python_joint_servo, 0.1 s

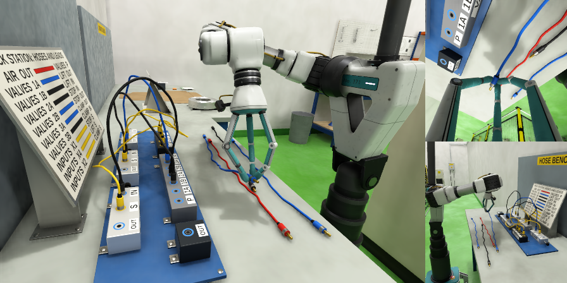R joints 113 25 -102 104 -70 64 71, 447 104 101, -2 33 -94, -100 -7 0, 6, tips 0 -15 199, 5 5 196, -3 6 196. Torso joints 275. Base. Camera 682 523 354, -29 -89 -35, -96 29 6
arm.servo_j([1.972, 0.440, -1.783, 1.817, -1.222, 1.116, 1.232])
arm.gripper.move(0.006)
arm.move_thumb(0.000, -0.015, 0.199)
arm.move_index(0.005, 0.005, 0.196)
arm.move_middle(-0.003, 0.006, 0.196)
torso.move(0.275)
base.move(0.000, 0.000, 0.000)

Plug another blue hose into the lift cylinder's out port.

arm.servo_j([2.087, 0.128, -1.786, 1.454, -1.134, 1.449, 1.000])
arm.gripper.move(0.028)
arm.move_thumb(0.000, 0.013, 0.188)
arm.move_index(-0.017, -0.017, 0.182)
arm.move_middle(0.020, -0.012, 0.183)
base.move(0.000, 0.000, -0.001)
